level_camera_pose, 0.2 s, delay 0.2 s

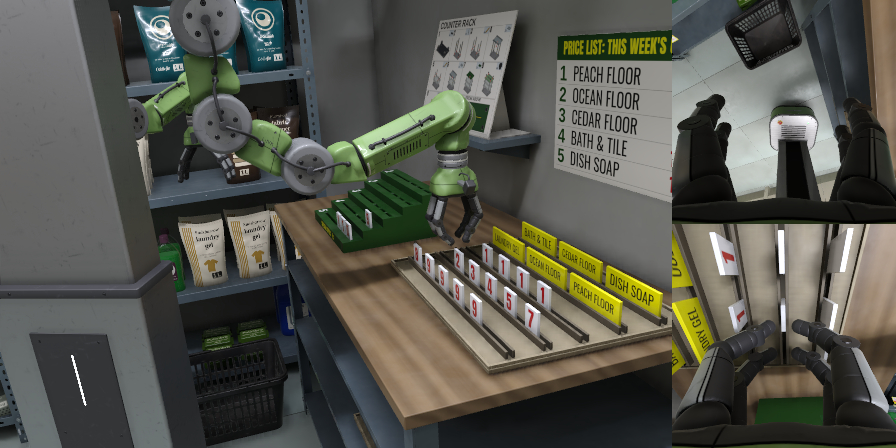R 213 407 1107, 0 100 0, -97 0 -22, 17, tips 18 -16 147, 18 17 147, -18 16 146, -18 -16 147. L -411 336 1594, 0 100 0, 98 0 -19, 126, tips 18 74 147, 18 -74 147, -18 -74 147, -18 74 147. Base. Camera 503, -3 31 95, 100 9 0
R553602527500600500403500478017t500500500i500500500m500500500r500500500 L397584649500600500598500481126t500500500i500500500m500500500r500500500 B500500500

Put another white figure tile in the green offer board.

R553606527
